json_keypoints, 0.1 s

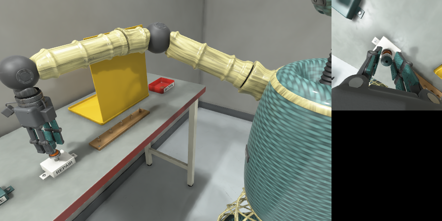R 806 143 99, 0 0 -100, 2 -100 0, 35. Base. Camera 334 537 502, 21 -83 -52, -98 -22 -4
{"arm": {"points": [805.5, 143.7, 218.6, 805.0, 170.7, 98.4, 806.0, 115.7, 98.7]}, "base": [0.0, 0.0, 0.000]}

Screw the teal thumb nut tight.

{"arm": {"points": [805.6, 144.5, 218.3, 793.3, 168.5, 98.2, 818.3, 119.5, 98.4]}}
